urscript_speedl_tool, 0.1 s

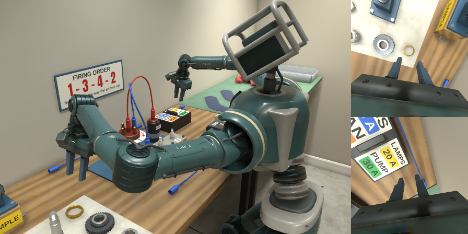R 13 512 1496, -15 97 20, -67 -25 70, 30. L -298 487 736, -18 97 -15, -87 -8 48, 40. Base. Camera 1466, 0 39 92, 100 1 0

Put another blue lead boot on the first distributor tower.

speedl(in_tool([-0.180, 0.126, 0.088, 0.09, -0.49, -0.32]), a=5) # right
rq_move(186) # right
speedl(in_tool([0.124, -0.002, 0.031, 0.01, 0.64, 0.26]), a=5) # left
rq_move(163) # left
set_base([0.000, 0.000, 0.00])
